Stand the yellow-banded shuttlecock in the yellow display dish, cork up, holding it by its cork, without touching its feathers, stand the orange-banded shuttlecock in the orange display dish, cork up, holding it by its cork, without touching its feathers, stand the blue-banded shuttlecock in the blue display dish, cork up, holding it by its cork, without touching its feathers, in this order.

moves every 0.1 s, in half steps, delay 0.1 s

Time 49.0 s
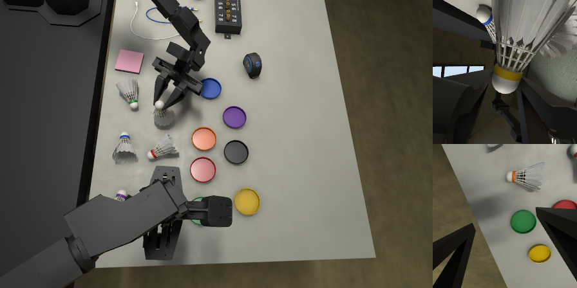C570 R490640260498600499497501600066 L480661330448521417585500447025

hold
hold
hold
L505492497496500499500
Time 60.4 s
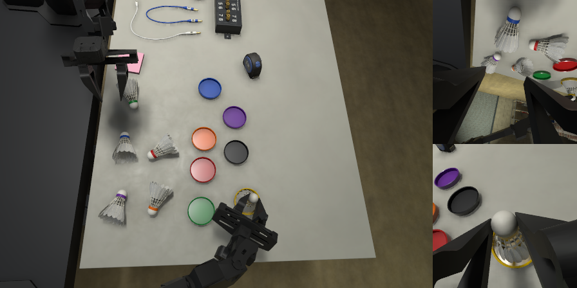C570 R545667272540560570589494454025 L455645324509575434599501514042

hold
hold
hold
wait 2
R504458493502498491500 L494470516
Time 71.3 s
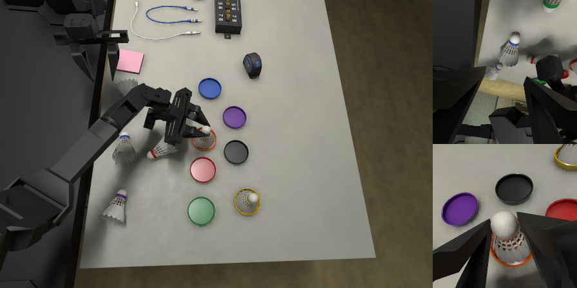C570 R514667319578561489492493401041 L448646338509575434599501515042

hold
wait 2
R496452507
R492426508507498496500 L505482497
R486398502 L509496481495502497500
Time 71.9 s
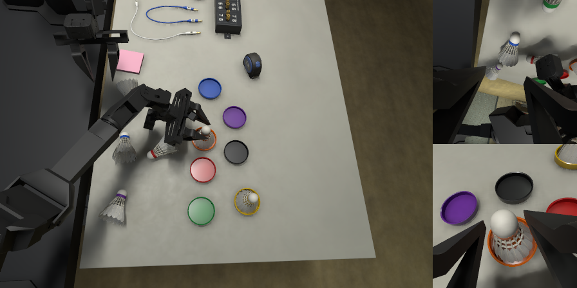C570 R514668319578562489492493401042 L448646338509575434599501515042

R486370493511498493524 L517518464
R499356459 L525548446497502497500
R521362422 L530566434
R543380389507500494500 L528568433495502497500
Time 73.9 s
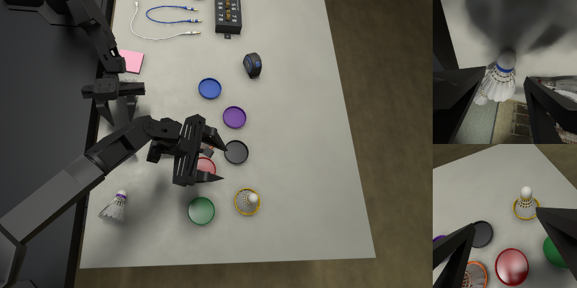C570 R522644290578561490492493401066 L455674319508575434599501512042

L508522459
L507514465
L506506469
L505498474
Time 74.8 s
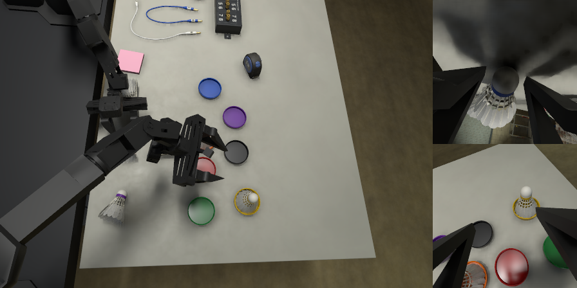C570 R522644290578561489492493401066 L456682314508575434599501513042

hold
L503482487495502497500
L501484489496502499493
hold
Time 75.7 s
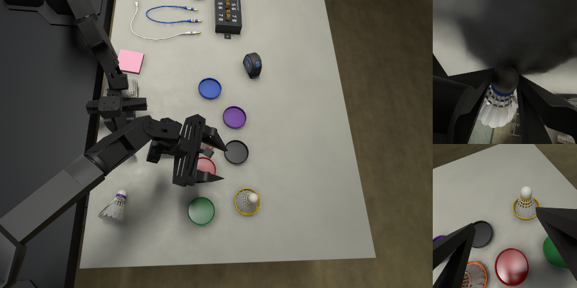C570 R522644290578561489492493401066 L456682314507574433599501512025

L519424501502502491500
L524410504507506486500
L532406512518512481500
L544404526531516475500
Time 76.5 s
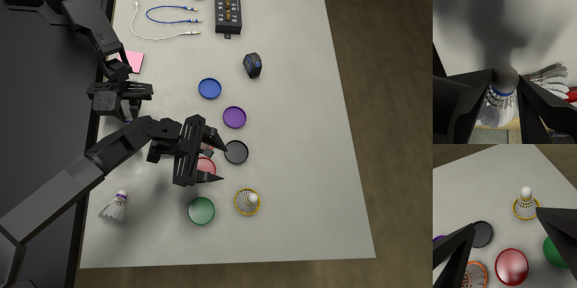C570 R522644290578561489492493401066 L464667323511592463599486495025

L646414606596532458500
L649422607596532458500
L650432605597532460500
L651440601597532460500
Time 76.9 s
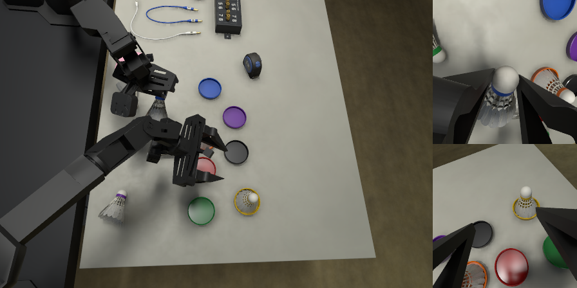C570 R522644290578561489492493401066 L486657339530595511590476464025

L652452598595530460500
L647468593593530459500
L627490582583528463500
L602510564572526468500
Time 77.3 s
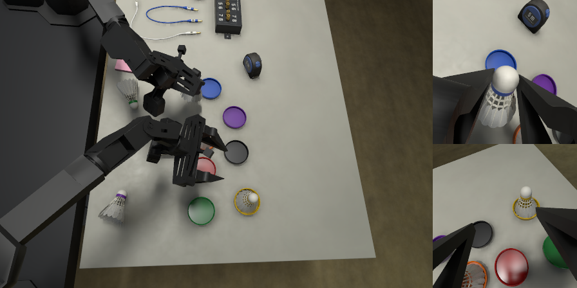C570 R522644290578561489492493401066 L508653355553569549576486437025

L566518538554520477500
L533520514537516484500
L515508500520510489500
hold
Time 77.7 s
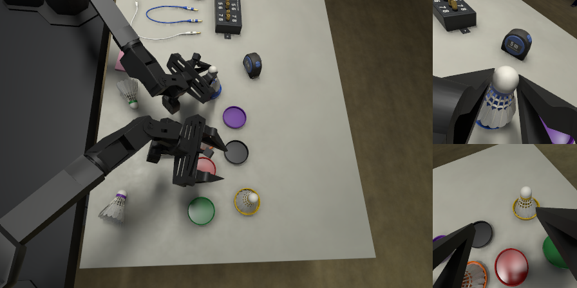C570 R522644290578561489492493401066 L519658361565547560568499427025

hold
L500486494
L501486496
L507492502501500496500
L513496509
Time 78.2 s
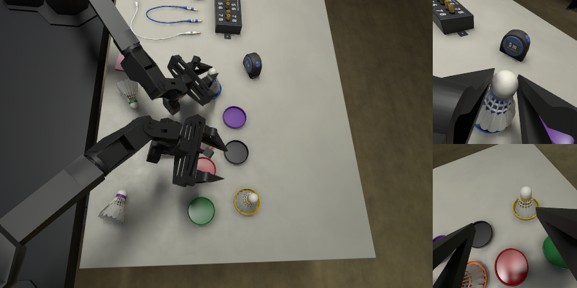C570 R522644290578561489492493401066 L519659361567544560567500426025

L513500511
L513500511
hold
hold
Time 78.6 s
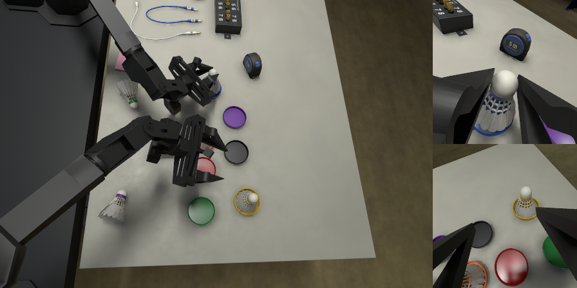C570 R522644290578561489492493401066 L520661362567544560567500426025

hold
hold
L501490498499500496500
L498494494
L498500492499502496500
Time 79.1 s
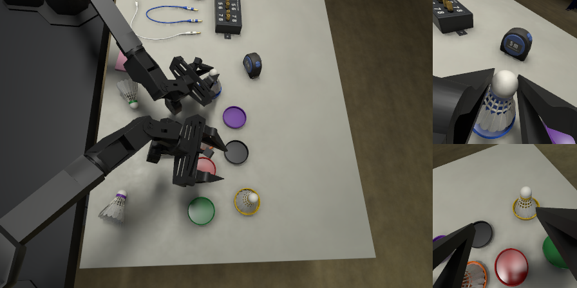C570 R522644290578561489492493401066 L520661362567543561567500426025

L498502492
L500504492
L500504492
L500502494
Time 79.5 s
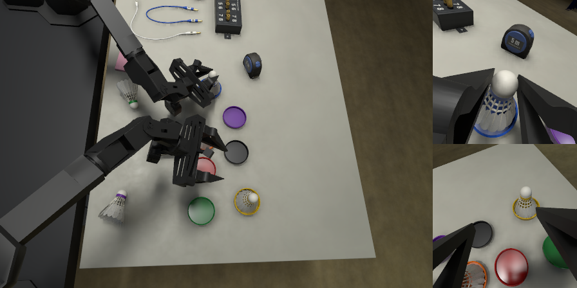C570 R522644290578561489492493401066 L520664362567543561567501426025

L500498494
L500494494
hold
hold
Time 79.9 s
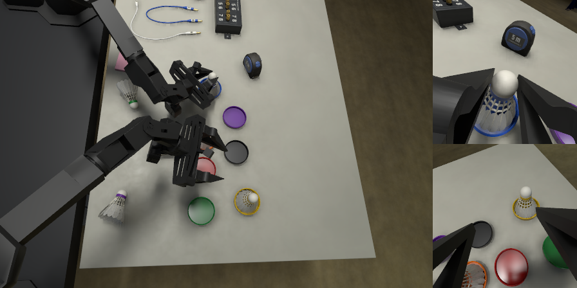C570 R522644290578561489492493401066 L520665362567543560567500426025

L505472497497500495500
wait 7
L505472497497500495517
hold
hold
hold
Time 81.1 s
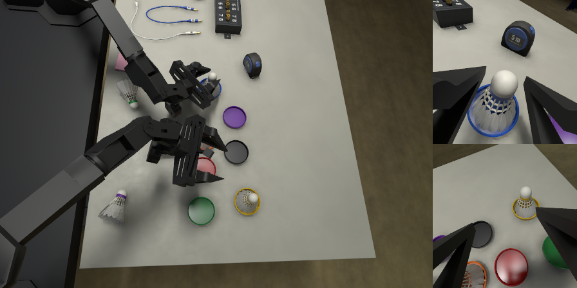C570 R522644290578561489492493401066 L520665362567543560567500426042

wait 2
L499452490
L493430483494502493500
L483406482
L469382483492502492524
L452366507
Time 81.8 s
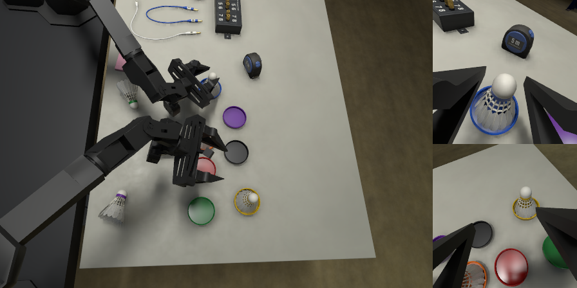C570 R522644290578561489492493401066 L519661361567543561567501426042

L441364534
L440378553
L443396559495500495500
L454420545
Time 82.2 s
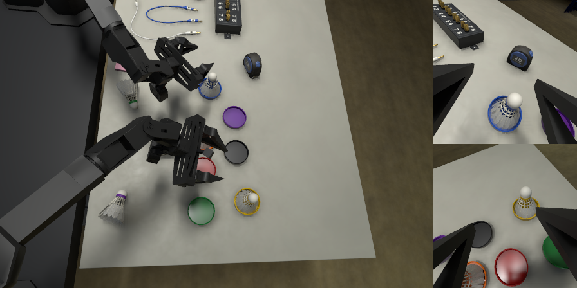C570 R522644290578561489492493401066 L510646366568543560566500425066

L466436530497500497500
L479450514
hold
hold
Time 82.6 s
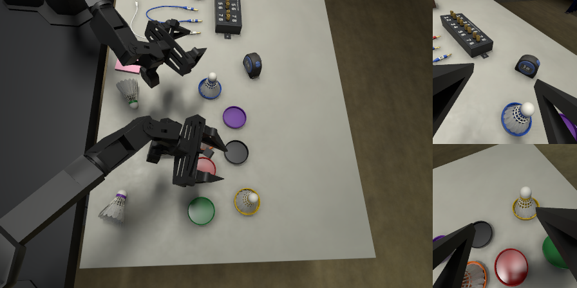C570 R522644290578561489492493401066 L505641371567543561567501426066

hold
hold
hold
hold
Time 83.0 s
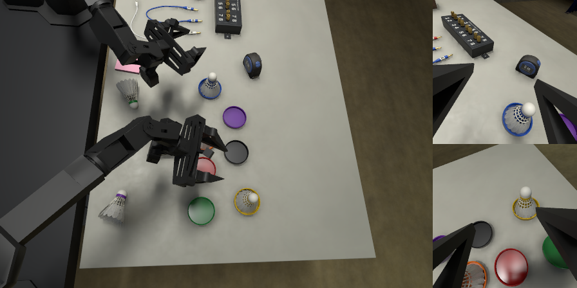C570 R522644290578561489492493401066 L505641371567543561567501426066

hold
hold
hold
hold
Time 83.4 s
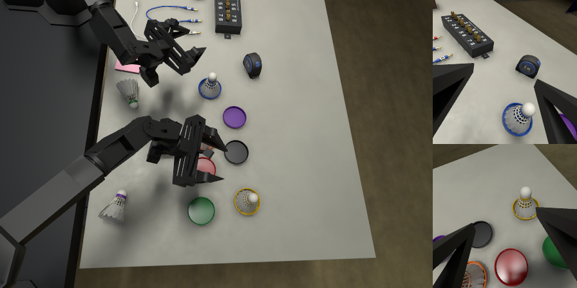C570 R522644290578561489492493401066 L505641371567543561567501426066

done
